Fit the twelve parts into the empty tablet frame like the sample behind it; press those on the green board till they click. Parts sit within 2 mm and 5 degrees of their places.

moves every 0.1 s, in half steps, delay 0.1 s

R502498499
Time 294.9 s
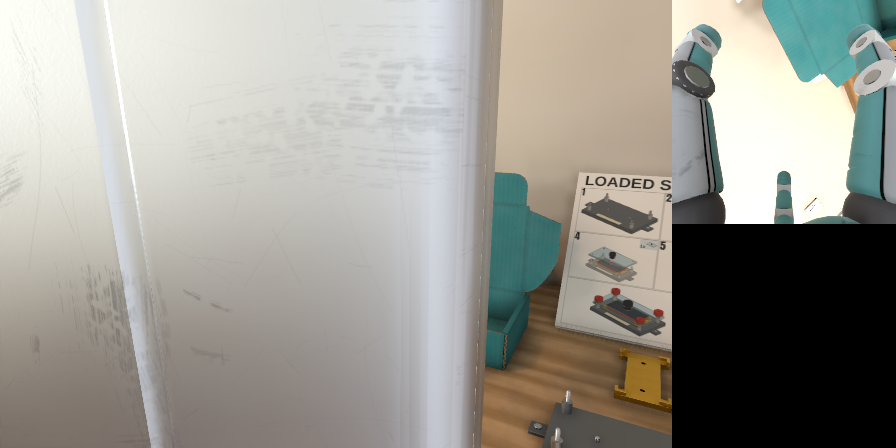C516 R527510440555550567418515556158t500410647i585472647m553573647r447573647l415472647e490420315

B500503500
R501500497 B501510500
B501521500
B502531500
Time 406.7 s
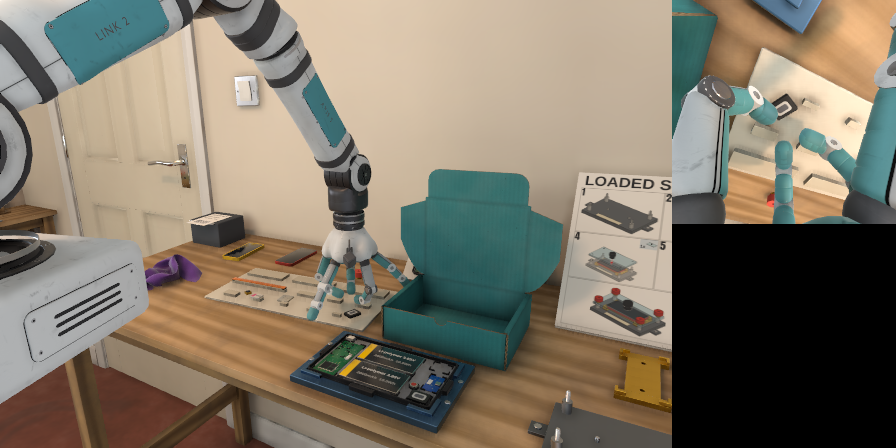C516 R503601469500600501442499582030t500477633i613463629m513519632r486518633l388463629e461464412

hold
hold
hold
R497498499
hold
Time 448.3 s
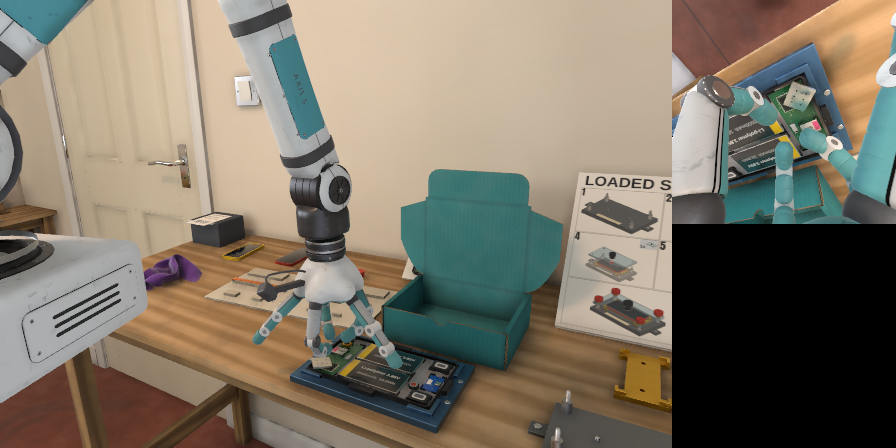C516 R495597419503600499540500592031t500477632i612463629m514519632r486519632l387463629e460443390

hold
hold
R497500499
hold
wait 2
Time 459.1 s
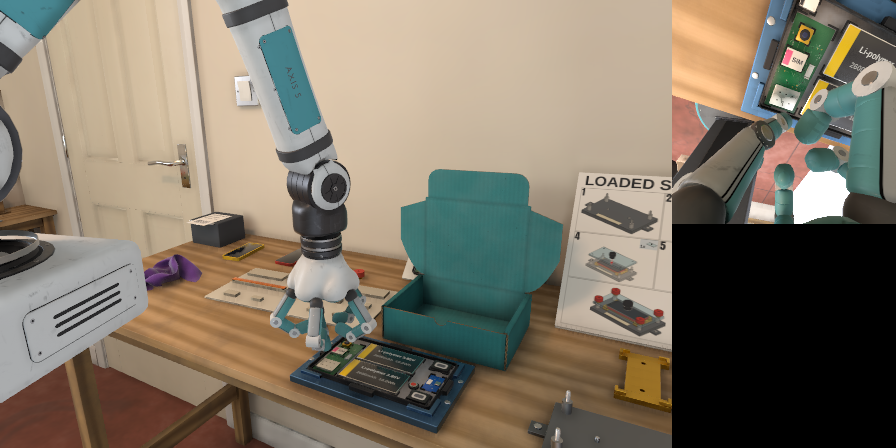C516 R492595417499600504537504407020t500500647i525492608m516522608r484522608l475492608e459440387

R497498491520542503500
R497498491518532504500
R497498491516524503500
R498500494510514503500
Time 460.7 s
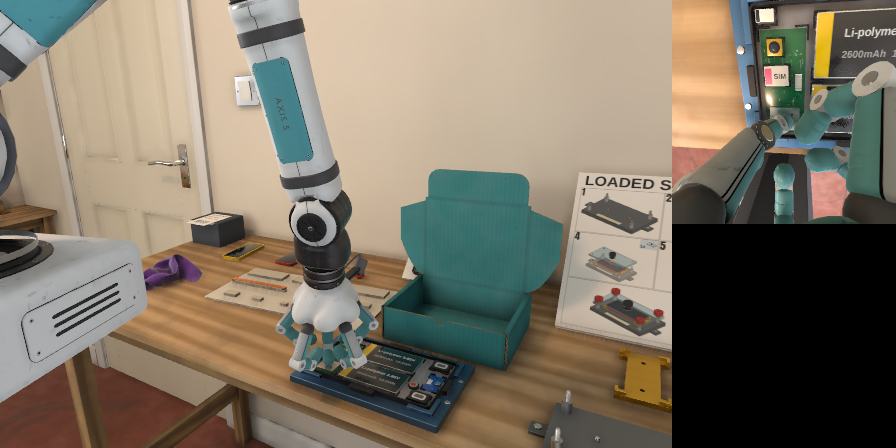C516 R493602419499598521503521402021t500501646i525492608m516522608r484522608l475492608e466445386

R499520496
Rt500497502
Rt500496502
Rt500495503
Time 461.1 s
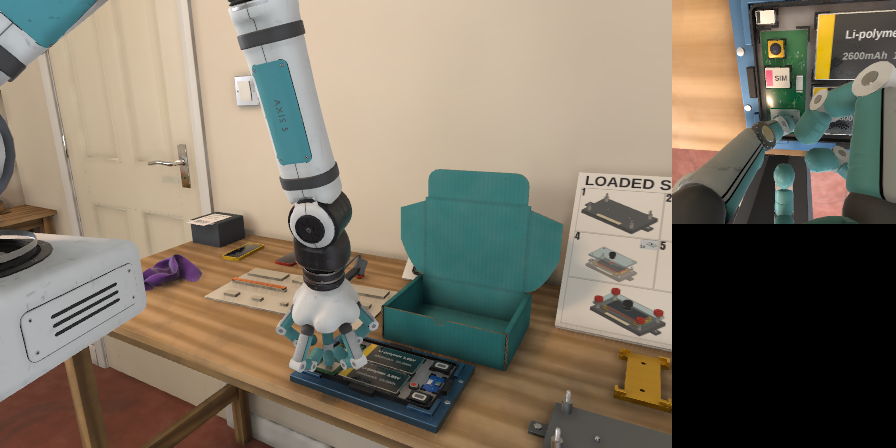C516 R493603419500598521503521402022t500503645i525492608m516522608r484522608l475492608e466445386

Rt500494503
Rt500493504
hold
R497504497t500492504
R497486499t500492505
R505476515506500500500t500493504
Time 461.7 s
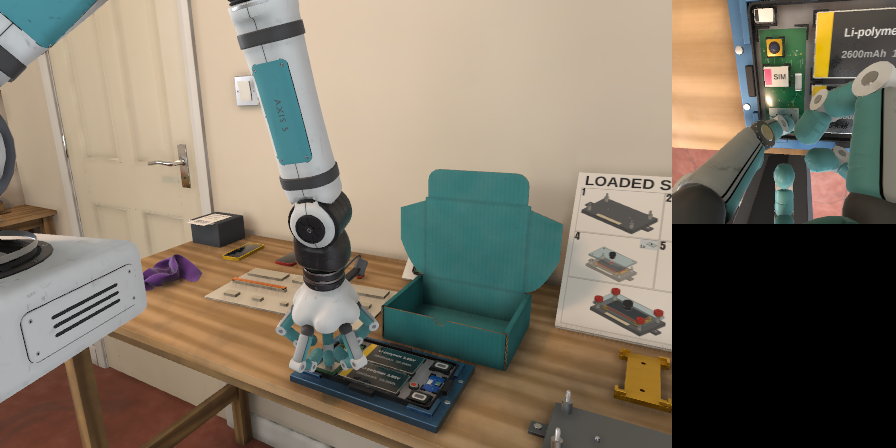C516 R493603419499598521503521402021t500502645i525492608m516522608r484522608l475492608e466445386

R513476531515500501500t500500501
R518488540513500500500t500504498
R521502541506500500500
R514510529t500503498
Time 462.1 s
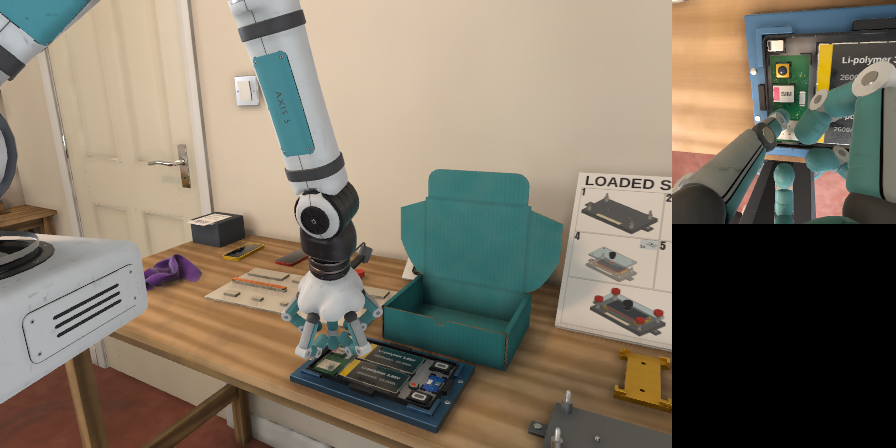C516 R495599425499596527503527404022t500497649i525492608m516522608r484522608l475492608e465444386

R506512511
R500512500
R499512498
R499510498
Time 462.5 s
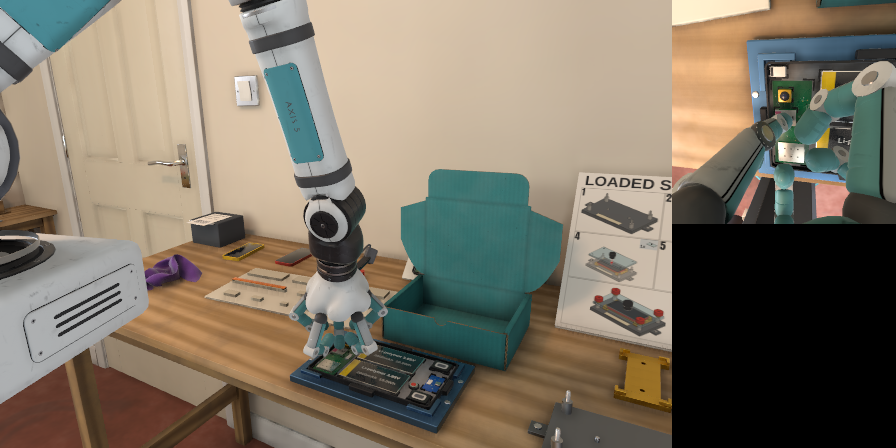C516 R497602429499596528503528404020t500500647i525492608m516522608r484522608l475492608e467447388

R499512498
R499514496
R499518496
R499520496
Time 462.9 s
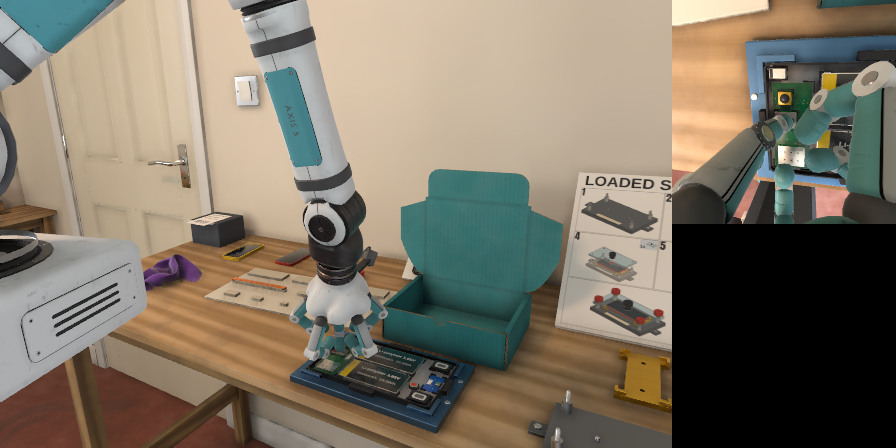C516 R497603429499596529503529404021t500501646i525492608m516522608r484522608l475492608e468448389

Rt500498501
hold
Rt500497501
hold
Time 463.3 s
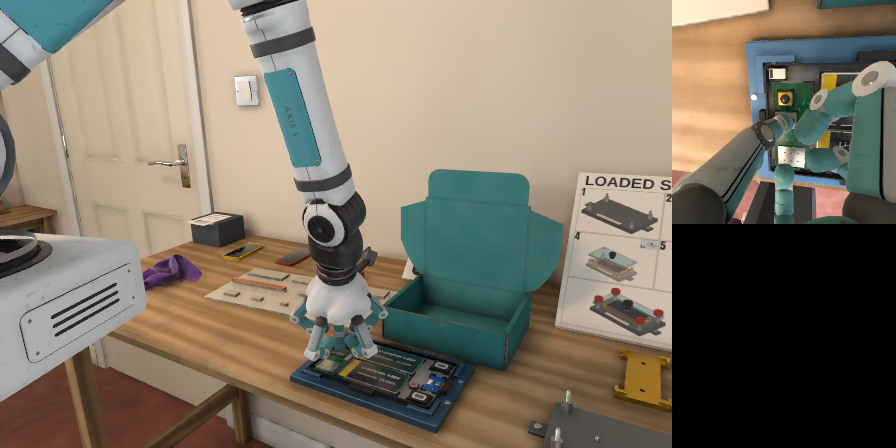C516 R497603429499596529503529404021t500501646i525492608m516522608r484522608l475492608e468448389

hold
R499502496
R499484498t500499501
R505474507502500499500t500499501
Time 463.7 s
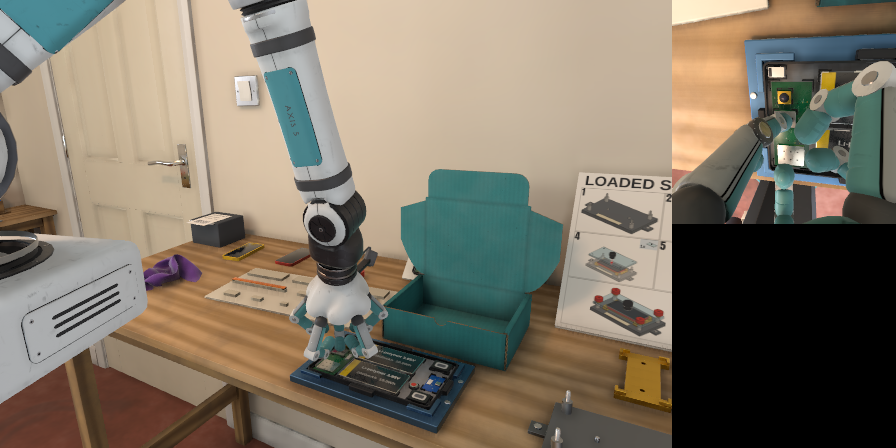C516 R497602429499596528503528404021t500499646i525492608m516522608r484522608l475492608e468448388

R509474514506500500500t500501500
R512488517
R513500519
R507510513
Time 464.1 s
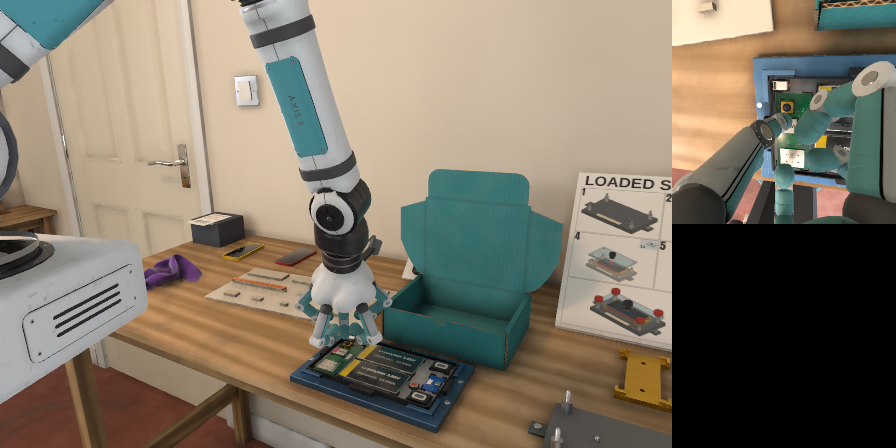C516 R500599432499595531503531405020t500500647i525492608m516522608r484522608l475492608e466446387

R503512503
R499512498
R499512496
R499512498
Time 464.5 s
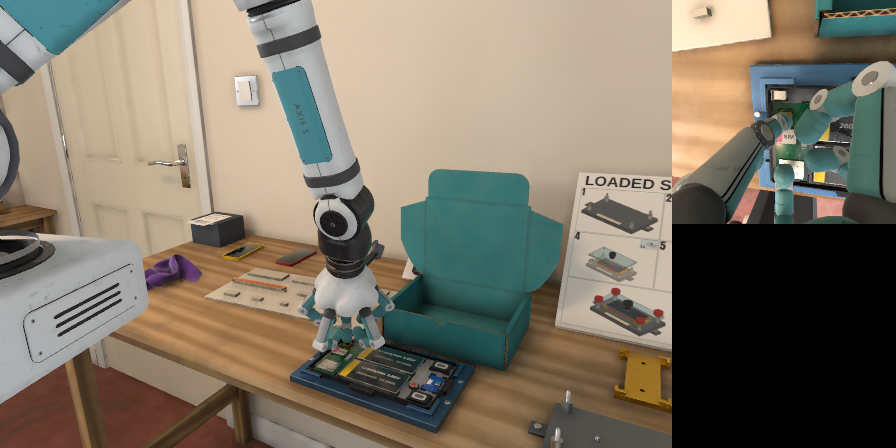C516 R500602433499595531503531405020t500500647i525492608m516522608r484522608l475492608e468449389

R499512498
R499516498
R499520496
R499520496
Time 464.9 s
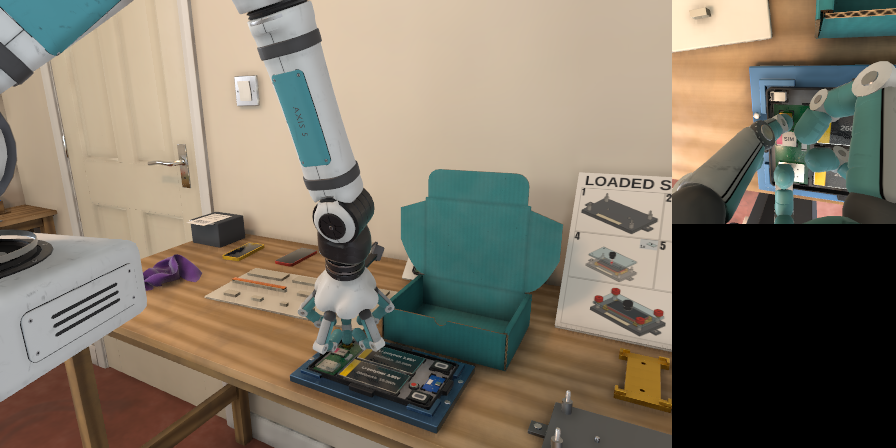C516 R500602434499595532503532405021t500501646i525492608m516522608r484522608l475492608e469449390

hold
Rt500499501
Rt500498501
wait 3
R499498496
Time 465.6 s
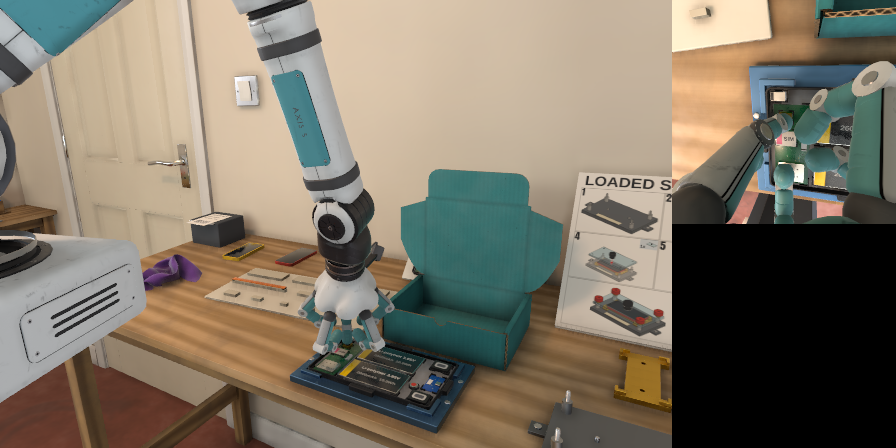C516 R500602434499595532503532405021t500500646i525492608m516522608r484522608l475492608e469449390

R499476496
R500456500
R497450499t500501500
R497468497
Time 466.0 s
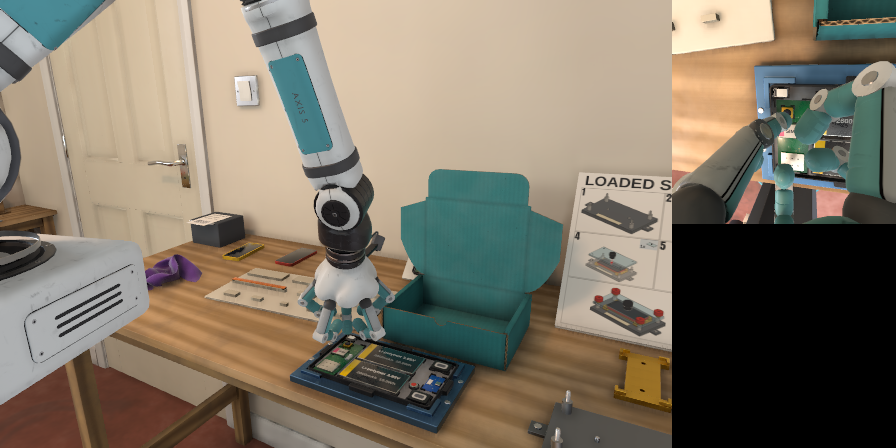C516 R501596433499595531503531405021t500499647i525492608m516522608r484522608l475492608e466446387

R499488498
hold
hold
Rt500499500i500500501m500500501l499500501
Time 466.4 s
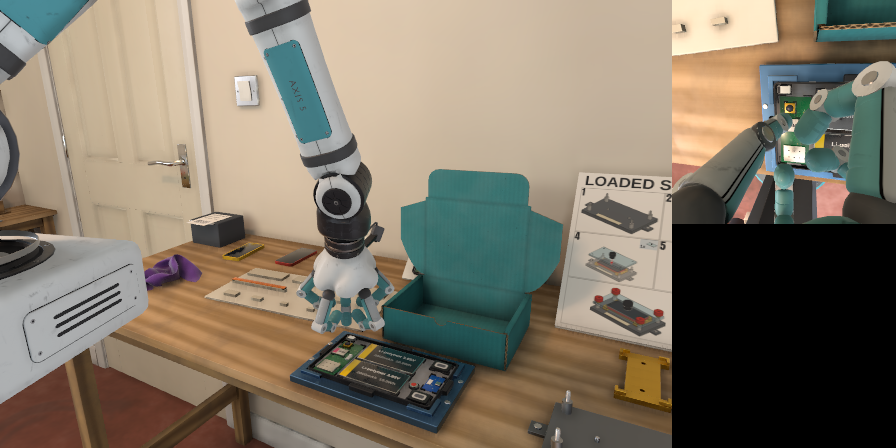C516 R500593433499595531503531405020t500500647i525492608m516522608r484522608l475492608e464443386

Rt500487505i506498513m502503511r498503511l493498514
Rt500461510i531490533m512516531r488516531l469490533
Rt500430504i565479530m527537537r473537537l435479530
Rt500429496i573476510m532545525r467545525l426476508
Ri553482491m523532508r477531508l443482489
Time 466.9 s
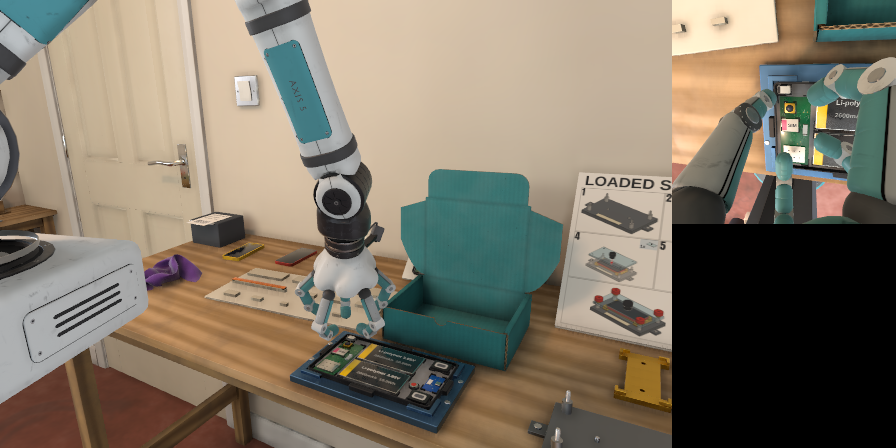C516 R500593433499595531503531405073t500460657i555482642m528538639r473538639l445482641e464443386

Rt500480494i525492488l472491486
Rt500491495i509497493m505507498r495507498
Rt500495497i506498495l497499497
R496496501t500499498i505498496m500499499r501499499
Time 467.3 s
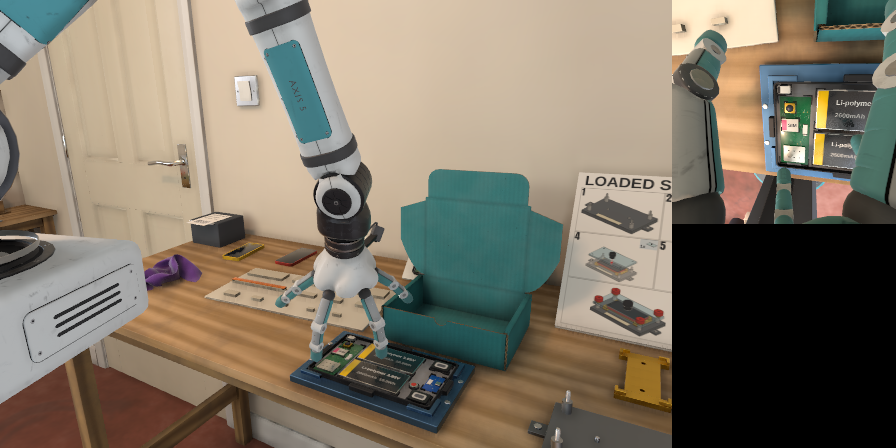C516 R500593433499595531503531405157t500413648i608465633m551570647r449570647l389464631e464443386

R489484510t500505500m496495500r504494500
R479472524499498496500t500508500m494492500r506492500
R463468547496490489500t500510500m494492500r506492500
R447470565496478478500t500510500m494492500r506492500
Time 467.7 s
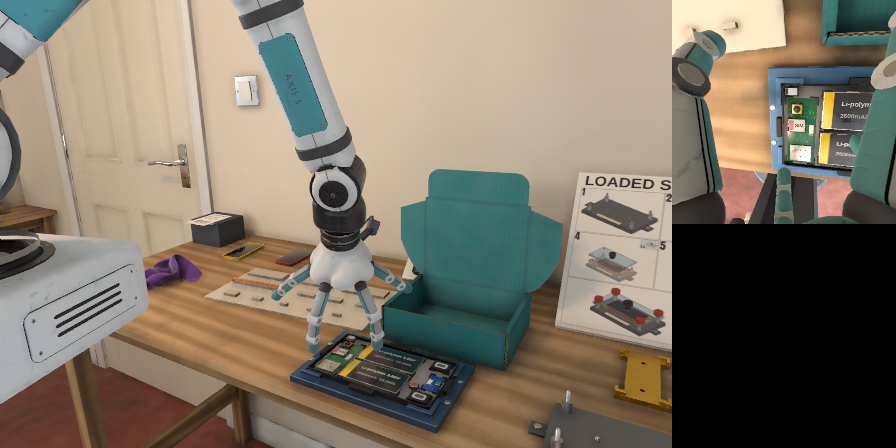C516 R498590436500595531504531405149t500416647i613463629m548566647r452566647l388464629e460441386

R439474579497458467500t500508500m494492500r506491500
R438480581497444461500t500506500m494491500r506491500
R447488567497444467500t500506500m493491500r507491500
R459492551494448477500t500507500m493491500r507491500
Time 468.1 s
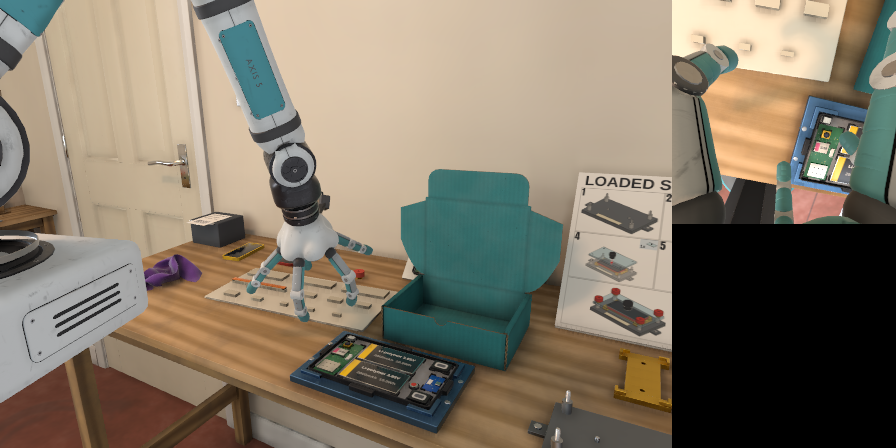C516 R486585453513595529537523410124t500427647i613463629m541556647r460555647l388464629e448438393

R467492544493450481500t500508500m493491500r507491500
R463494551491440482500t500508500m493491500r507491500
R457496558489430481500t500508500m493490500r507491500
R454500561488424479500t500508500m493490500r507490499
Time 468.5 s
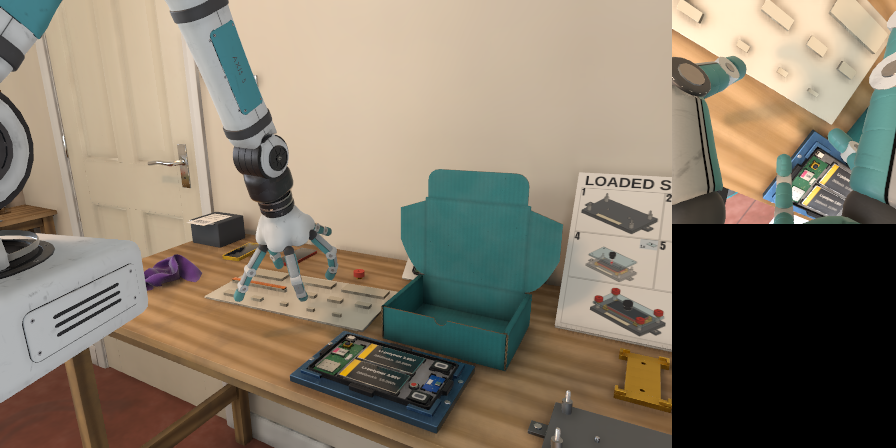C516 R478584464516594531574509433100t500437647i613463629m532545647r468545647l388464629e442439398

R455500558490422478500t500508500m493490495r507490495
R457502558493422479500t500509500m493490491r507490491
R457504558495424479500t500510500m494491488r506491489
R455506558495424479500t500511498m494492491r506492491
